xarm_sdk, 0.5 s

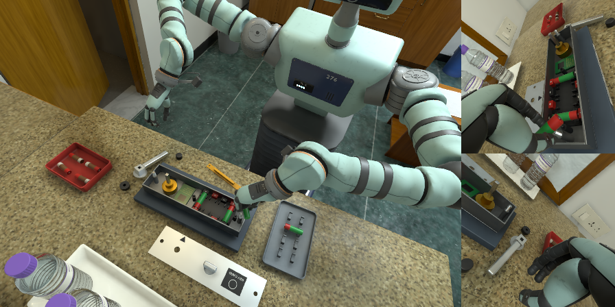R 487 -351 111, 0 0 -100, 99 -15 0, 19, tips 13 24 104, 20 55 105, 6 55 105. L 590 5 106, 0 1 -100, -67 75 1, 3, tips 12 -28 104, 13 -50 106, 6 -37 54. Base. Camera 852 72 646, -56 -27 -79, -52 85 8
right.set_servo_cartesian([487.1, -350.6, 111.4, 179.9, 0.2, 81.3])
right.set_gripper_position(199)
right.move_thumb(12.9, 23.8, 104.3)
right.move_index(19.9, 55.4, 105.3)
right.move_middle(5.6, 55.2, 104.9)
left.set_servo_cartesian([590.4, 4.6, 106.4, 179.6, 0.3, -138.2])
left.set_gripper_position(34)
left.move_thumb(12.4, -27.8, 104.4)
left.move_index(13.1, -49.8, 105.6)
left.move_middle(5.8, -37.4, 53.8)
base.move(0.0, 0.0, 0.0)

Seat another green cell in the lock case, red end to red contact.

right.set_servo_cartesian([487.3, -351.1, 111.0, 179.9, 0.1, 81.4])
right.set_gripper_position(197)
right.move_thumb(12.9, 23.9, 104.4)
right.move_index(19.8, 55.3, 105.0)
right.move_middle(5.6, 55.6, 105.0)
left.set_servo_cartesian([605.2, -83.8, 88.0, 180.1, 0.1, -170.9])
left.set_gripper_position(0)
left.move_thumb(13.0, -37.0, 101.6)
left.move_index(14.5, -40.5, 102.3)
left.move_middle(5.8, -38.2, 52.5)
base.move(0.0, -0.1, 0.0)
